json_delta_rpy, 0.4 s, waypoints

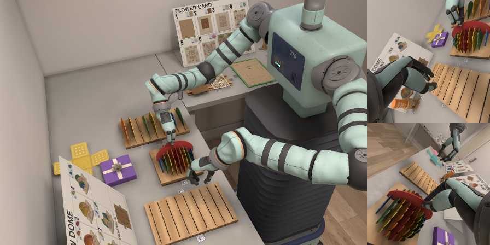R 507 -9 121, -2 9 -100, 11 99 9, 0, tips 13 34 105, 14 44 106, 5 37 56. L 486 227 170, 0 0 -100, -88 48 0, 13, tips 13 -26 104, 18 -52 105, 3 -52 105. Base. Camera 721 828 972, -22 -72 -66, -94 33 -4

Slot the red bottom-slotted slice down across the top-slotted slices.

{"right": {"position": {"x": -0.5, "y": -0.1, "z": -9.5}, "rotation": {"roll": 0.2, "pitch": -0.4, "yaw": -0.5}, "thumb": {"thumb_x": 0.9, "thumb_y": 7.0, "thumb_z": -2.2}, "index": {"index_x": 1.1, "index_y": -7.3, "index_z": -2.5}, "middle": {"middle_x": 0.0, "middle_y": 0.0, "middle_z": -0.1}}, "left": {"position": {"x": 0.0, "y": -0.1, "z": 0.0}, "rotation": {"roll": 0.1, "pitch": 0.1, "yaw": 0.0}, "thumb": {"thumb_x": 0.0, "thumb_y": 0.0, "thumb_z": 0.5}, "index": {"index_x": 0.0, "index_y": 0.3, "index_z": -0.6}, "middle": {"middle_x": 0.0, "middle_y": 0.8, "middle_z": 0.0}}, "base": {"forward": 0.2, "left": -0.1, "turn_left": 0.0}}
